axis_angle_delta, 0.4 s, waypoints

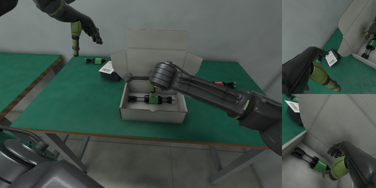R 491 202 92, 15 7 -99, 88 45 17, 55, tips 15 12 124, 21 82 125, 4 82 125, -13 82 122, -28 84 110. L 407 435 272, 0 0 -100, -100 0 0, 96, tips 15 12 123, 21 -106 124, 4 -106 125, -13 -107 122, -28 -104 102. Base. Head 29 44. Camera 93 43 484, 63 34 -70, 48 -88 0

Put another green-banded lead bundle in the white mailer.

right position: 1.7 -8.1 3.5; rotation: -0.45 0.87 -0.21 3.8; gripper: 6.0; thumb: 0.0 -0.2 0.0; index: 0.0 0.3 0.0; middle: 0.0 0.3 0.0; ring: 0.0 0.2 0.0; little: 0.0 0.3 0.0
left position: 0.0 -0.1 0.0; rotation: 0.89 -0.45 0.02 0.1
